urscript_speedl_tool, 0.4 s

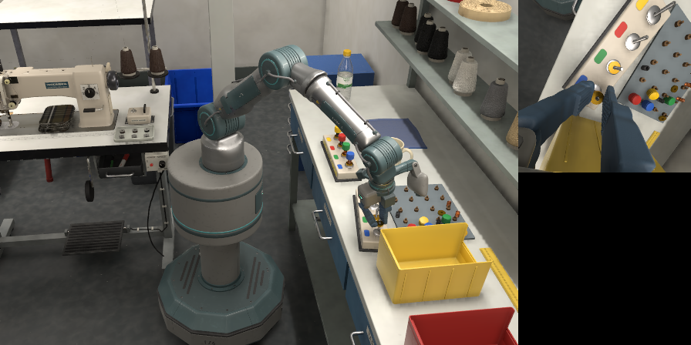R 339 942 1162, 16 97 21, 93 -22 31, 18. Camera 1025, 0 56 83, 100 0 0

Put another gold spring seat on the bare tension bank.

speedl(in_tool([-0.009, -0.011, 0.054, 0.00, 0.01, 0.00]), a=5)
rq_move(160)
